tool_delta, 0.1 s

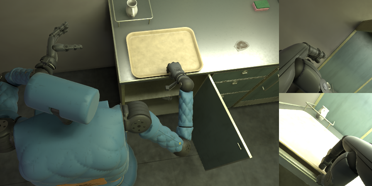R 226 1178 641, -7 95 30, -21 -31 93, 10, tips 16 24 124, 24 50 124, 6 53 124, -13 50 122. L -245 822 608, 81 12 57, 56 10 -82, 96, tips 17 13 122, 29 -106 124, 6 -107 125, -18 -107 121. Camera 2125, 4 92 40, 100 -5 0

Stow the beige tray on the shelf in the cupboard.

R500500500500500500490t504537486i499483491m500493495r500498500 L500500500500500500500
